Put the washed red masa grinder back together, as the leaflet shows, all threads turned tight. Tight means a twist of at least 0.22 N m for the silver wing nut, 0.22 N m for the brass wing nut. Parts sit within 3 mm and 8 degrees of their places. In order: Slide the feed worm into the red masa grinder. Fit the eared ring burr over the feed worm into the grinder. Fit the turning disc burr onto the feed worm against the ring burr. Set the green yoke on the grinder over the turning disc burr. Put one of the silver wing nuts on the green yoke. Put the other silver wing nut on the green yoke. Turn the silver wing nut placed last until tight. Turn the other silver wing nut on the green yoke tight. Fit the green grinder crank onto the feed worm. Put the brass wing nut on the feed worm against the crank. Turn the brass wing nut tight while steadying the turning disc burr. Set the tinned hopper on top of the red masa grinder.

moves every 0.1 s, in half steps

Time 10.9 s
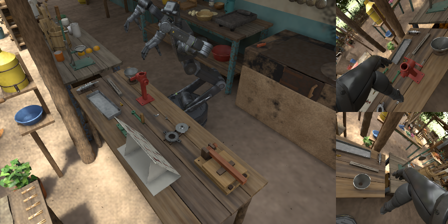C542 R417685704500600500402500479096t515488623i521606624m504606625r487607622l472604602e438659786 L458692608500600500598500521096t515512623i521394624m504394625r487393622l472396602e547685610

R500498503 L500498503
E490502
E464508
E432515
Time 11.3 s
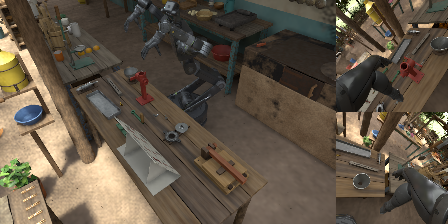C542 R417685704500600500402500479096t515488623i521606624m504606625r487607622l472604602e438659786 L458692608500600500598500521096t515512623i521394624m504394625r487393622l472396602e547685610

E406520
E396522
E408519
E437513
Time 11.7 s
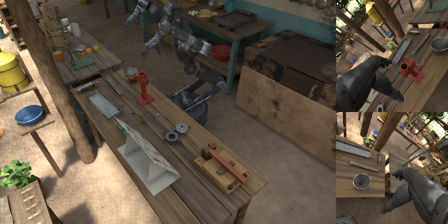C542 R417685704500600500402500479096t515488623i521606624m504606625r487607622l472604602e438659786 L458692608500600500598500521096t515512623i521394624m504394625r487393622l472396602e547685610

hold
hold
hold
hold
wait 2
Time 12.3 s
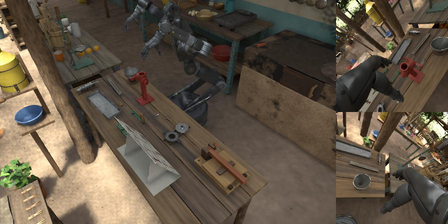C542 R417685704500600500402500479096t515488623i521606624m504606625r487607622l472604602e438659786 L458692608500600500598500521096t515512623i521394624m504394625r487393622l472396602e547685610

hold
R502500502
R504502501496500497500
R509504498495500493500
R511506496492500488500e500500502
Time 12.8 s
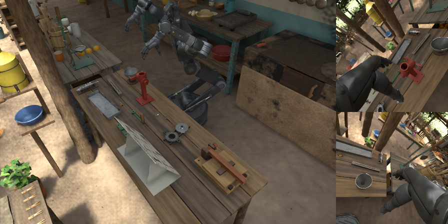C542 R418686703503600498402503479096t515488623i521606624m504606625r487607622l472604602e437659786 L458692608500600500598500521096t515512623i521394624m504394625r487393622l472396602e547685610

R516508493489498484500e501500506
R522510492485500481500e498502510
R529512489484500476500e496504509
R533510486481500472500e494506511
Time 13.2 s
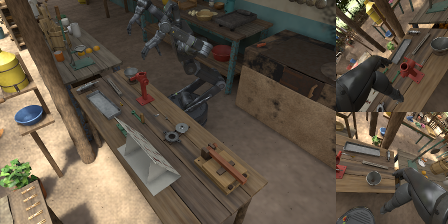C542 R424688700519597488404516478096t515488623i521606624m504606625r487607622l472604602e437660788 L458692608500600500598500521096t515512623i521394624m504394625r487393622l472396602e547685610

R538508485478502465500e493506513
R542504484475504460500e493508517
R546500483474506456500e492508519
R551492482473508452500e492510519
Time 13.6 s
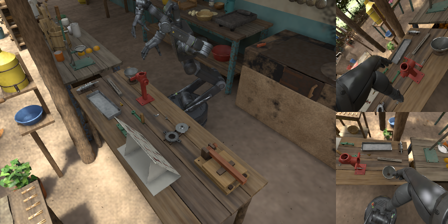C542 R434689695546584471412540476096t515488623i521606624m504606625r487607622l472604602e435661792 L458692608500600500598500521096t515512623i521394624m504394625r487393622l472396602e547685610

R553482482470512445500e494510521
R553472482469514441500e491514525
R550460484470516435500e491512525
R544450486471520429500e493512525
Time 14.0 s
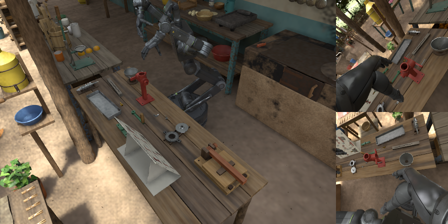C542 R446681690572548450434570473096t515488623i521606624m504606625r487607622l472604602e433664797 L458691608500600500598500521096t515512623i521394624m504394625r487393622l472396602e547685610

R535438487472522425500e492516529
R524428491471526419500e492516529
R511418494475528413500e494516531
R492414500477528410500e492520531
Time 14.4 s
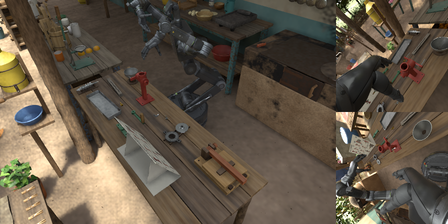C542 R450664687572492431478592467096t515488623i521606624m504606625r487607622l472604602e432667804 L458692608500600500598500521096t515512623i521394624m504394625r487393622l472396602e547685610

R475412505478530406500e494520531
R455414511481530402500e495520534
R436422516484530397500e495522534
R418432522486528395500e495522534
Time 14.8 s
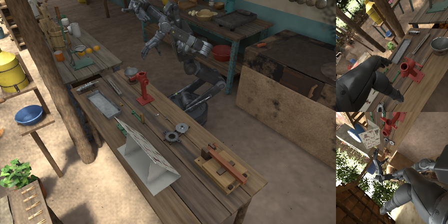C542 R438645689530444423535582454096t515488623i521606624m504606625r487607622l472604602e431671811 L458692608500600500598500521096t515512623i521394624m504394625r487393622l472396602e547685610

R403448527489528394500e495524534
R386460538490530388500e499524536
R372478548490530386500e500526539
R364498558489532384500e502528541
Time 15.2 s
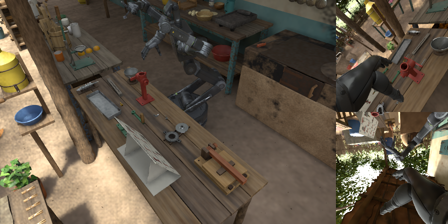C542 R409638697463442428572531438096t515488623i521606624m504606625r487607622l472604602e431676819 L458692608500600500598500521096t515512623i521394624m504394625r487393622l472396602e547685610

R371524562490530386500e502528539
R378550569490528386500e504528540
R391568574492526386500e506530540
R409584580491524390500e508534542
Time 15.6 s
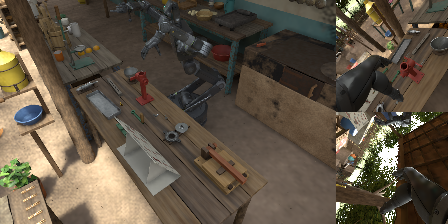C542 R383652711419492442557470424096t515488623i521606624m504606625r487607622l472604602e432681827 L458692608500600500598500521096t515512623i521394624m504394625r487393622l472396602e547685610

R424588597492526398500e510546551
R438586616494528409500e515556558
R464594621498522416500e522558562
R487598616502516421500e524558556
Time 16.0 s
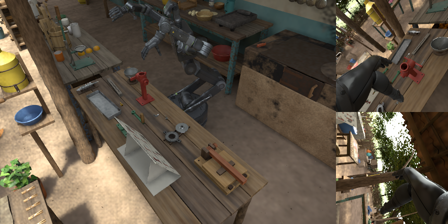C542 R372671732420540455518444419096t515488623i521606624m504606625r487607622l472604602e435692839 L458692608500600500598500521096t515512623i521394624m504394625r487393622l472396602e547685610

R512592604503512425500e529550551
R532586594504506431500e531546547
R544578584506502438500e534540544
R554566578505498442500e536532536
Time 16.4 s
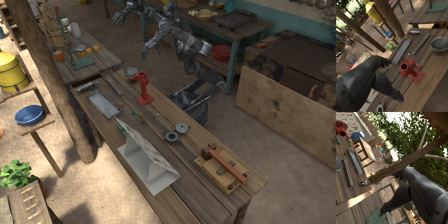C542 R379693754452578461482448417096t515488623i521606624m504606625r487607622l472604602e442703850 L458691608500600500598500521096t515512623i521394624m504394625r487393622l472396602e547685610

R564558570507494446500e536528534
R567548564505492452500e535524529
R566538558506492458500e535520527
R563530551505492462500e529518520
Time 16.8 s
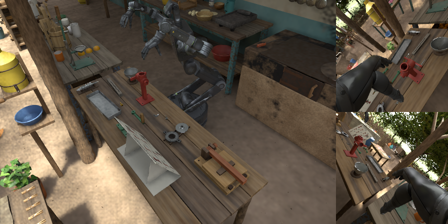C542 R394703768482591463471459413096t515488623i521606624m504606625r487607622l472604602e450708857 L458692608500600500598500521096t515512623i521394624m504394625r487393622l472396602e547685610

R559522542504492468500
R552518537503492474500
R545512531504492478500
R538508526504492482500
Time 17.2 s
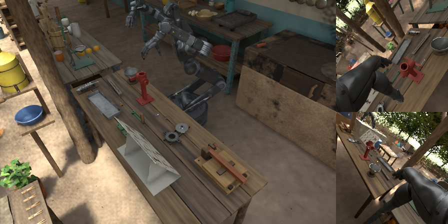C542 R406707776501594465469467411096t515488623i521606624m504606625r487607622l472604602e456711861 L458691608500600500598500521096t515512623i521394624m504394625r487393622l472396602e547685610

R527504518502494488500
R518502514502496492500 L500498500
R509500506
R504500503500500498500
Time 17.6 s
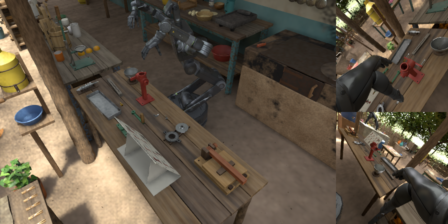C542 R409708778507594466470469410096t515488623i521606624m504606625r487607622l472604602e458711862 L458691608500600500598500521096t515512623i521394624m504394625r487393622l472396602e547685610

R500500500
hold
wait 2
Ri501500500r500495501
Rm501500500r500472499l501485506
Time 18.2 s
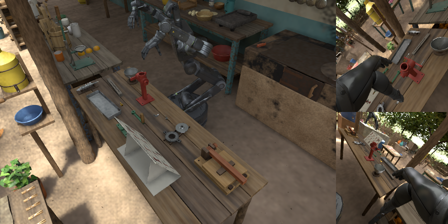C542 R409708778507594466470470410096t515488623i522606624m504606625r487603622l472604603e458711862 L458691608500600500598500521096t515512623i521394624m504394625r487393622l472396602e547685610

Ri502500500m502500500r501440477l505454502
Rr502443452l507438477
Rr505469448l506455454
Rr502494470l504484459
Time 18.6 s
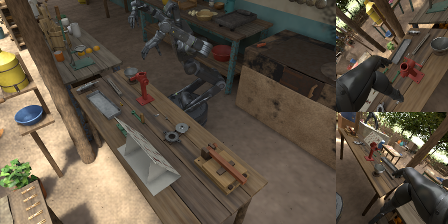C542 R409708778507594466470470410096t515488623i523606624m506606625r490540572l478538572e458711862 L458691608500600500598500521096t515512623i521394624m504394625r487393622l472396602e547685610

Rr500500490l501499481
Rr500500498l501500497
Rr500500498l501500497 B501500503
Rl500501497 B506501514
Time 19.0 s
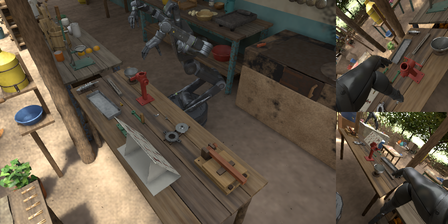C542 R409708777507594466470469410096t515488623i523606624m506606625r490540566l479539561e457711862 L459691608500600500598500522096t515512623i521394624m504394625r487393622l472396602e548685610

B513503531
B520505546
B524506557
B526506562
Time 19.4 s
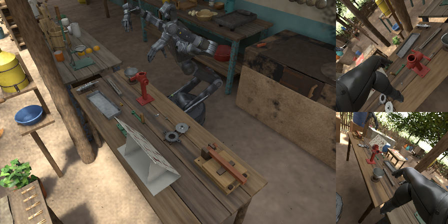C542 R398708760511594467482469407096t515488623i523606624m506606625r490540566l479539560e435711849 L468691598500600500594500534096t515512623i521394624m504394625r487393622l472396602e556685611

B526506562
B523505555
B518504542
B511503526
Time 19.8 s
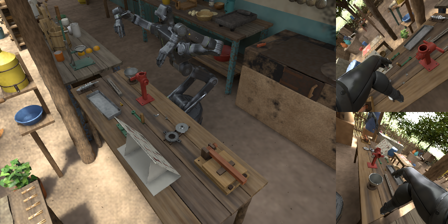C542 R386708732517594470498470405096t515488623i523606624m506606625r490540566l479539560e408711829 L484692585500600500587500550096t515512623i521394624m504394625r487393622l472396602e568685614

B505501512
B505499513
B511498528
B519498546
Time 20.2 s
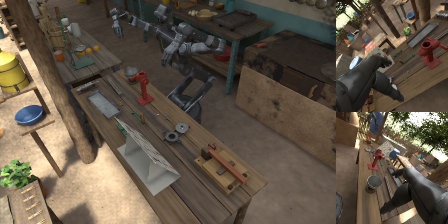C542 R384707724518594471505469405096t515488623i523606624m506606625r490540566l479539560e399711821 L492691584499600500583501555096t515512623i521394624m504394625r487393622l472396602e571685617

B525498557
B528498562
B528498562
B524498555
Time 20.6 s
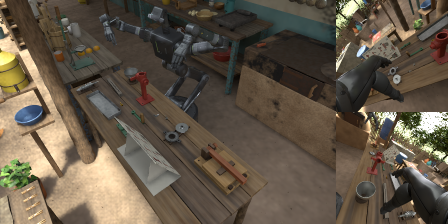C542 R374708695524594475522470407096t515488623i523606624m506606625r490540566l479539560e374711795 L506691577500600500572500570096t515512623i521394624m504394625r487393622l472396602e580685625

B518498544
B511499527
B505500512
B505498513
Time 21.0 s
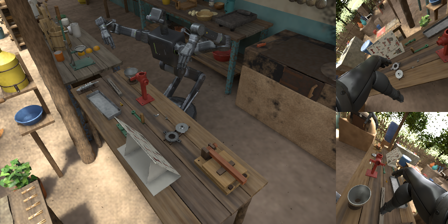C542 R374708683526594477529470409096t515488623i523606624m506606625r490540566l479539560e363711780 L514691576500600500566500575096t515512623i521394624m504394625r487393622l472396602e584685630

B510495527
B518492545
B523490557
B526489563
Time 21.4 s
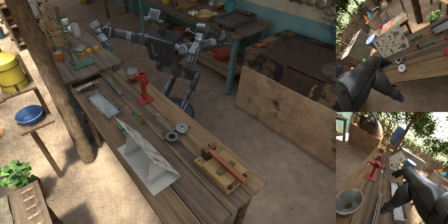C542 R372708664529594481542470415096t515488623i523606624m506606625r490540566l479539560e349711761 L526691578500600500555500584096t515512623i521394624m504394625r487393622l472396602e587685640

B525489561
B522491555
B517493542
B510496526
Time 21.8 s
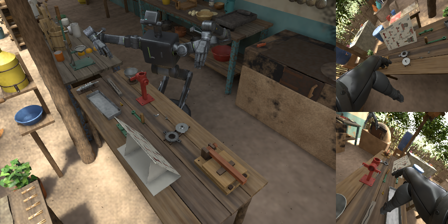C542 R372708642531594486554470422096t515488623i523606624m506606625r490540566l479539560e335711733 L538691580500600500541500591096t515512623i521394624m504394625r487393622l472396602e589685652

hold
hold
hold
hold
